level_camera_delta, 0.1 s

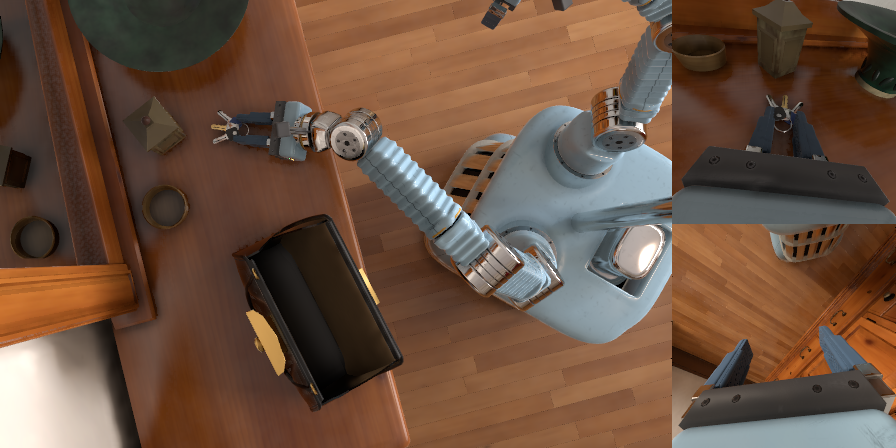R 318 1211 487, 0 100 0, -50 0 -86, 94. L -165 1167 229, -89 43 12, 13 0 99, 28. Camera 2125, 0 100 5, 100 0 0

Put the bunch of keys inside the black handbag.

R500500500 L500502500500500499498
